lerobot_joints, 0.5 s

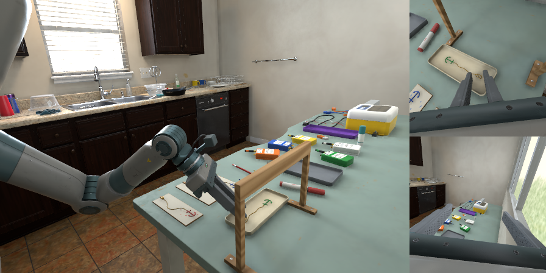R joints 148 -7 119 130 122 97 -133, 594 -417 498, 97 25 -7, 25 -97 0, 128. L joints 37 10 -48 116 -145 86 10, 572 -103 36, 38 -55 -75, -82 -57 0, 28. Torso joints 655. Camera 148 -392 404, 69 66 -30, 67 -74 -6
{"right_j1.pos": 147.9, "right_j2.pos": -7.3, "right_j3.pos": 118.7, "right_j4.pos": 129.9, "right_j5.pos": 122.1, "right_j6.pos": 97.1, "right_j7.pos": -132.6, "right_grip.pos": 100, "left_j1.pos": 37.5, "left_j2.pos": 10.4, "left_j3.pos": -48.1, "left_j4.pos": 115.6, "left_j5.pos": -145.0, "left_j6.pos": 86.3, "left_j7.pos": 10.1, "left_grip.pos": 22, "t1.pos": 654.6}

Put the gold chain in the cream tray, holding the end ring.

{"right_j1.pos": 147.9, "right_j2.pos": -7.3, "right_j3.pos": 118.7, "right_j4.pos": 129.9, "right_j5.pos": 122.1, "right_j6.pos": 97.1, "right_j7.pos": -132.5, "right_grip.pos": 100, "left_j1.pos": 43.5, "left_j2.pos": 12.1, "left_j3.pos": -43.1, "left_j4.pos": 125.0, "left_j5.pos": -137.0, "left_j6.pos": 97.6, "left_j7.pos": 15.8, "left_grip.pos": 22, "t1.pos": 654.6}
